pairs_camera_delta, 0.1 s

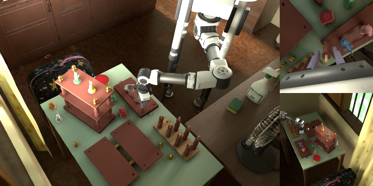R 12 54 1425, -5 61 79, -24 -78 58, 42. Base. Camera 1276, 5 -61 -79

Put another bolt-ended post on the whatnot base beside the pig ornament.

position x=+10 y=-30 z=-45 rotation rx=+0.2 ry=-2.8 rz=-3.5
